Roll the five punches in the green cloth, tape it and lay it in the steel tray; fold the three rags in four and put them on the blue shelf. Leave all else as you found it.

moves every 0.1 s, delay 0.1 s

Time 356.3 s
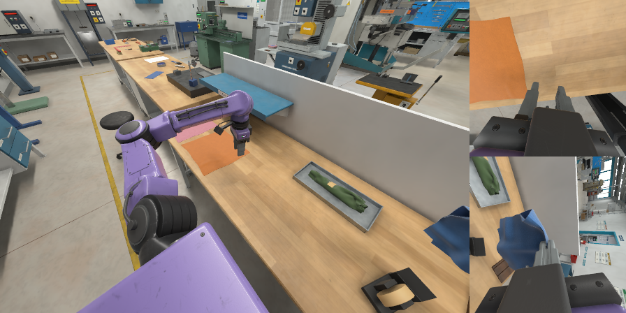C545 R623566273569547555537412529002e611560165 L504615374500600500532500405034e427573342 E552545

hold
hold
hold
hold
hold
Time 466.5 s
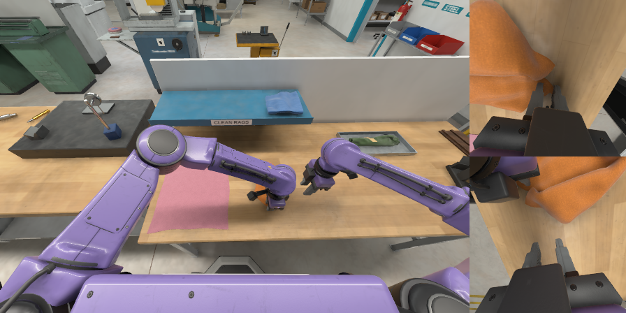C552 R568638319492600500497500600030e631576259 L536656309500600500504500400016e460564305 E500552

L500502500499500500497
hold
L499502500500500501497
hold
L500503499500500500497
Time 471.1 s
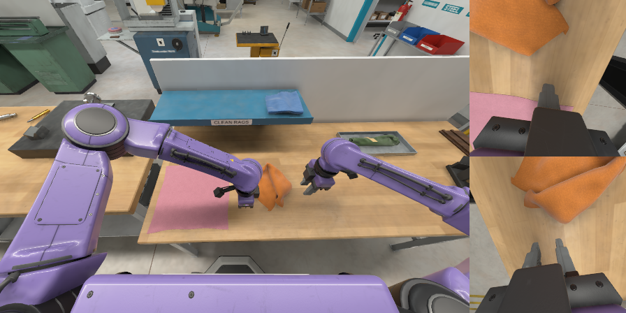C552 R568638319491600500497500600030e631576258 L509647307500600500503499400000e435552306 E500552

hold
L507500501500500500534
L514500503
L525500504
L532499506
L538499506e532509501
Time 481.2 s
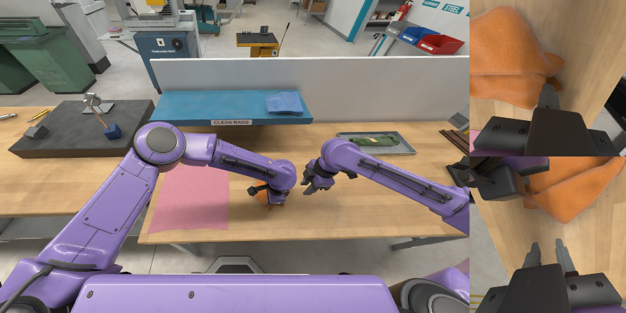C552 R568638319491600500497500600030e631576259 L535653312500600500503500400000e460561304 E500552

hold
L500499500
hold
hold
L500499500500496500540
L500499500500491500540
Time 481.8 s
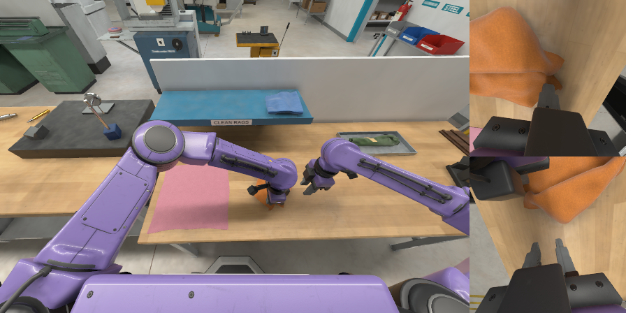C552 R568638319492600500497500600030e631576259 L535652312500600500504500400000e461560304 E500552

L499498501500484500540
L499497500500479500513e502493498
L499496500500475500500
L500495500500474500500
L500495500500473500500
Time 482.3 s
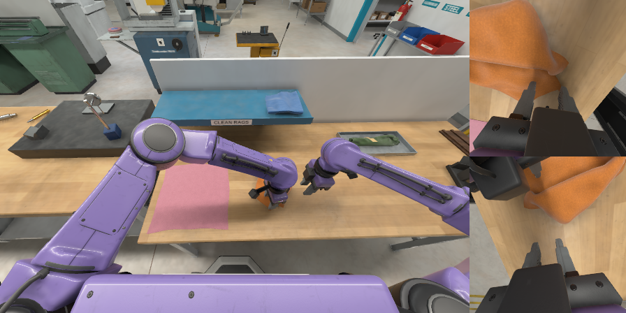C552 R568638319492600500497500600030e631576258 L535651312500600500527500404044e462557303 E500552

L499496500500473500500e503491497
L499496501500473500500
L499496500500473500500
L500496500500474500500
L500496500500474500500
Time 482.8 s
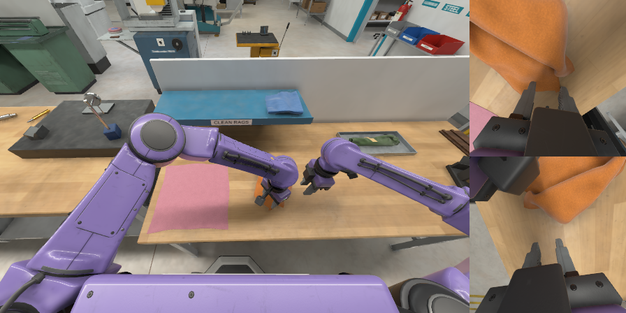C552 R568638319492600500497500600030e631576258 L535649312500600500560500420044e463553302 E500552

L500496500500474500500
L499495501500473500500e503490496
L499495501500473500500e502491496
L499496500500473500500
L499496500500474500500
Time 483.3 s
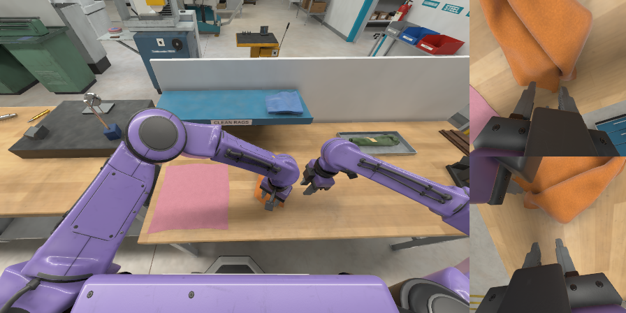C552 R568638319492600500497500600030e631576258 L535648312500600500586500449044e465549300 E500552

L500496500500474500500e501493497
L500496500500478500500e498498500
L500497500500483500500e497502502
L500498501500489500500
hold
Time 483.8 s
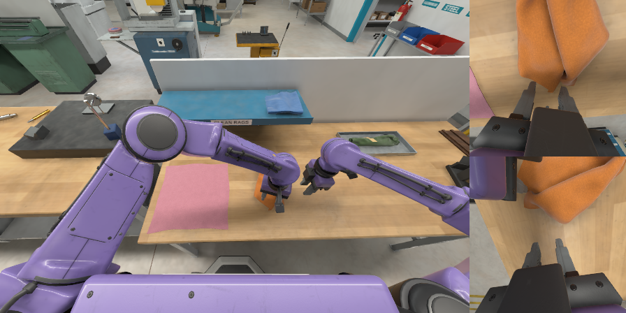C552 R568638319492600500497500600030e631576258 L535646312500600500597500475044e465548299 E500552

hold
hold
hold
L500502499500504499497
L501503498500508499500
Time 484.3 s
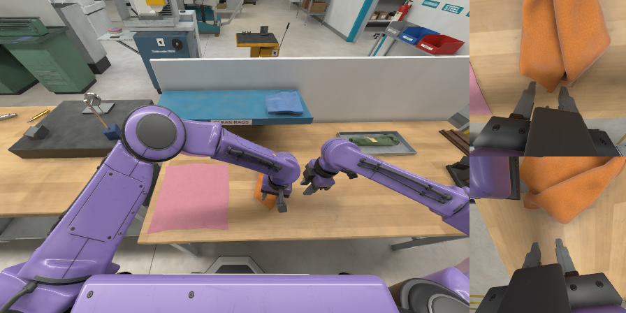C552 R568638319491600500497500600030e631576258 L535646312500600500597500477041e465548299 E500552

L502505497500514500497
L503506496500518500500
L503506495500521500497
L503507495500523499500
L503507495500523499500e498512505
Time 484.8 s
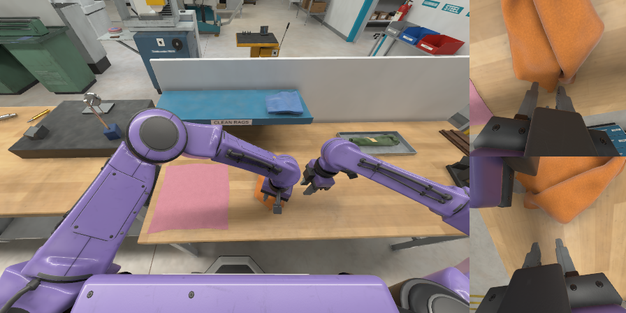C552 R568638319491600500497500600030e631576258 L536649311500600500589500455035e465550300 E500552

L503508496500522499500e498513505
L503512497501515500500e502513503
L502515498501509500500
L501516498500504500497
L500513499500501500497
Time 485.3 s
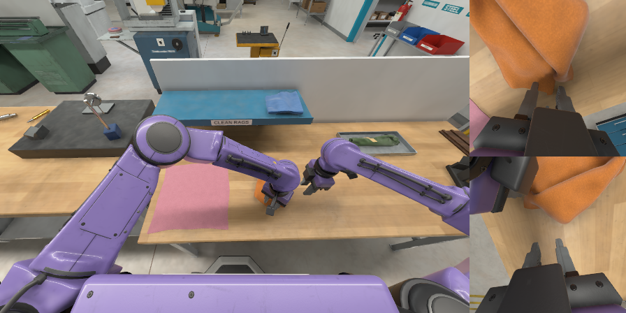C552 R568638319491600500497500600030e631576258 L537654310500600500578500438032e465555302 E500552

L500508499
L500504500
hold
hold
hold
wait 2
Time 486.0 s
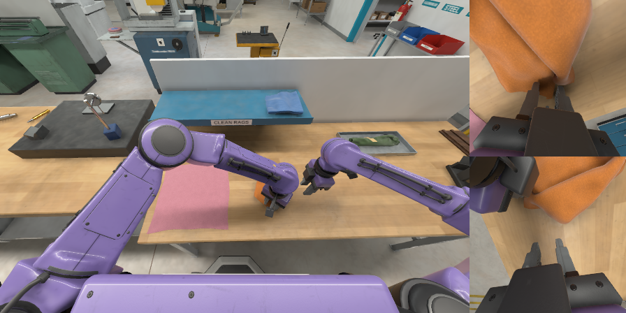C552 R568638319492600500497500600030e631576258 L537655310500600500579500438032e466557302 E500552

hold
L500502500
L500503500
L500504500
L499504500
L499503500
L500503500
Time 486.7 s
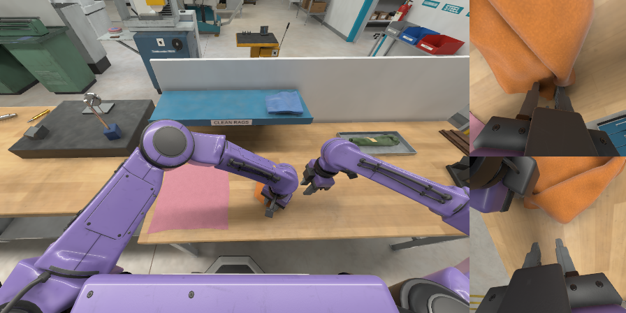C552 R568638319492600500497500600030e631576259 L537657310500600500579500438032e466557302 E500552

L500504500
hold
hold
L500504500500500500497
L500503500
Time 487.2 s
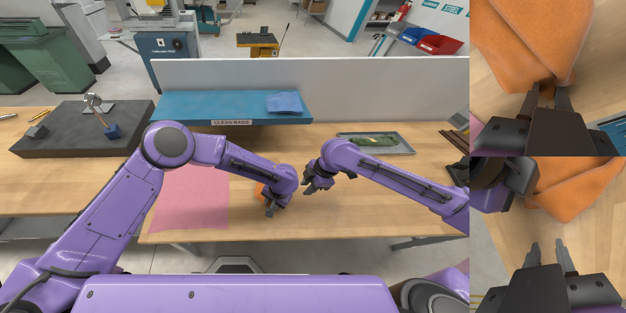C552 R568638319492600500497500600030e631576259 L537657310500600501579500438029e467557302 E500552

L500503499500500499497
L500502499
L500502499499501499497
hold
L501503499499500500497
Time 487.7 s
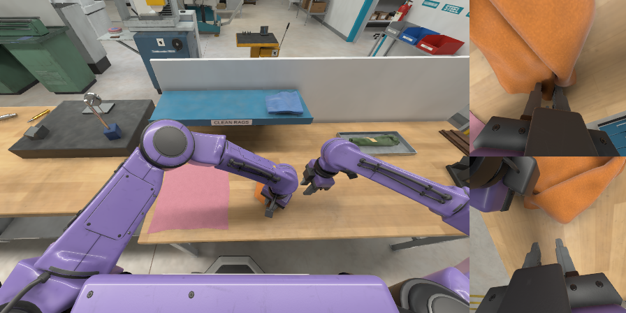C552 R568638319492600500497500600030e631576259 L537657310500600500578500438021e466557302 E500552

hold
L501502499500500500497
hold
L501503499500500499497
hold
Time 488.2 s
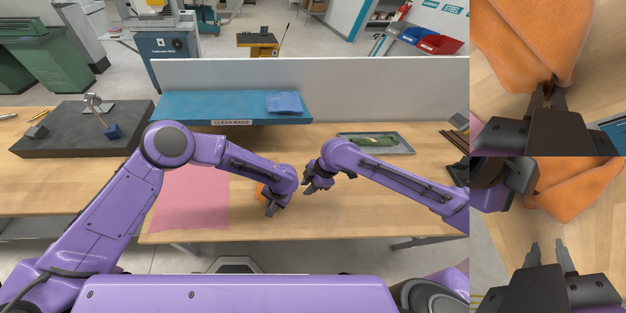C552 R568638319492600500497500600030e631576259 L537657310500600501578500438016e467557302 E500552

L500502499499500499497
hold
L500503499499500500497
L500503499500500500500
L501502499500500500497
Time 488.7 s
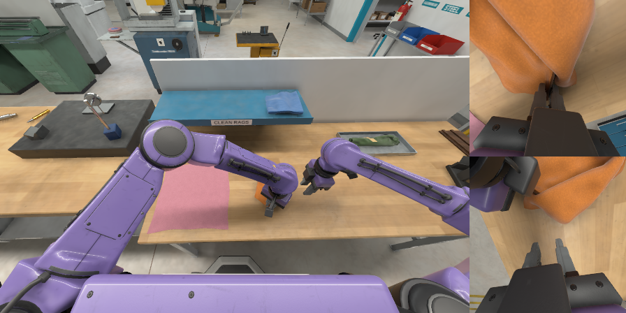C552 R568638319492600500497500600030e631576259 L537657310500600500578500438007e466557302 E500552

hold
L501503499500500500497
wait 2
L500502499
hold
L500503499499500499507
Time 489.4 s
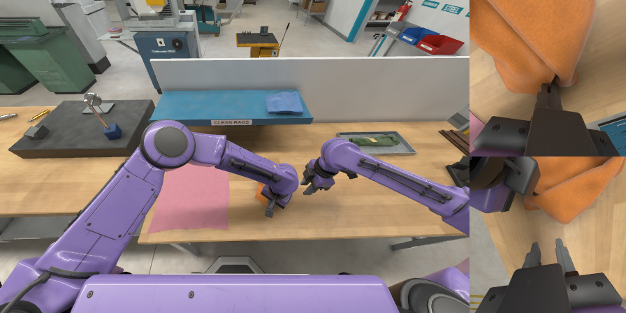C552 R568638319492600500497500600030e631576259 L537657310500600501579500438004e467557301 E500552

hold
hold
hold
L500503499500500500500
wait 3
L500502499
hold
hold
L498495499
L496489498
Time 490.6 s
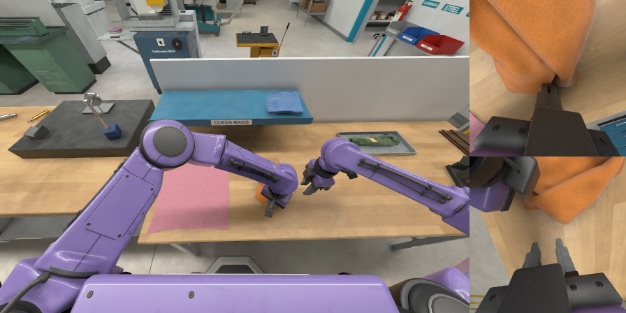C552 R568638319492600500497500600030e631576259 L537656310500600500578500438004e466557302 E500552

L490482497499501500500
L484477497
L475479496499503500500
L469484496500505500500e471483504
L465489496500506501500
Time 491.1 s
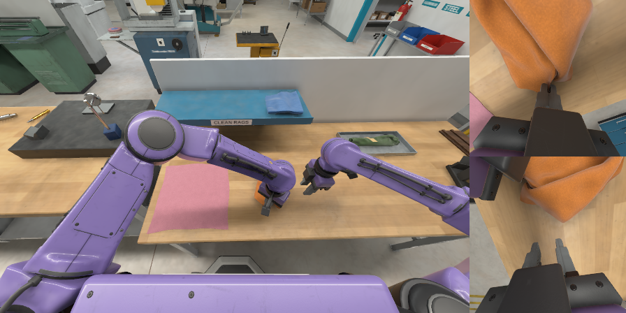C552 R568638319491600500497500600030e631576259 L530649309501600500577499436004e459550302 E500552

L463492497500507501500
L462493497499507501500
L462493497499507500500e465489502
L462494496499506500500e465491501
L463494497500506500500e466491499
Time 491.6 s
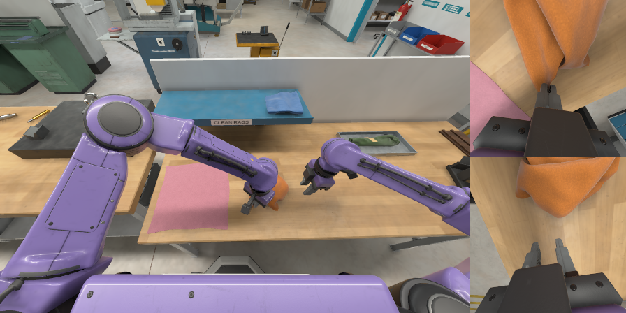C552 R568638319491600500497500600030e631576258 L517647308501600500571499430004e446545303 E500552

L468495497500505501500e471494499
L475496498500504501500e478494498
L485497499
L492499499500502500500
hold
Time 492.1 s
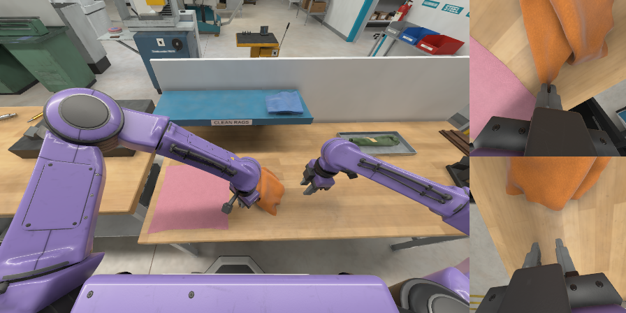C552 R568638319491600500497500600030e631576258 L507645307500600500567500426004e438542302 E500552

hold
hold
hold
hold
hold
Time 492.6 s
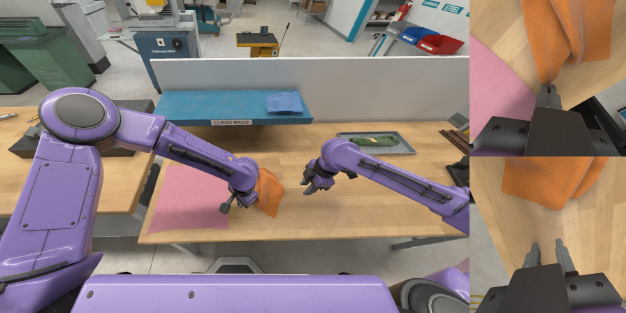C552 R568638319492600500497500600030e631576258 L506645306500600500567499425004e437542302 E500552

hold
R497500498500503500497 L500500500501503499500
R494501496500507500500 L500499501501507497500
R490501494499513499500 L500499501502511494500
R487501492499517499500 L499499501503515492500
R486501491499520498500 L499499500504517490500
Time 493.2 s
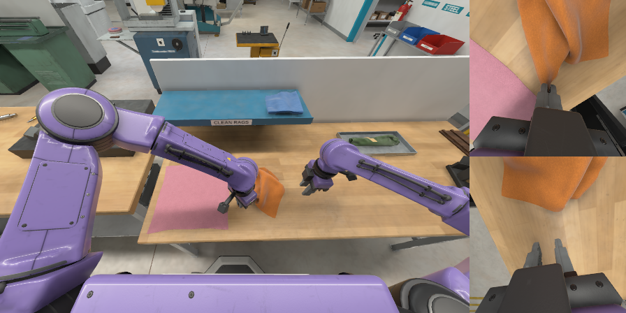C552 R566638317492600500508500600027e630576259 L506645307505600501559498419004e434543303 E500552

R485501490499521498500 L499499500504518490500e474510501
R485501490499522498500 L500499500504519490500
R484501490499522499500 L500499500504519490500
R484502491499522499500 L500500500504519490500
R484502491499522499500 L500499500504519490500
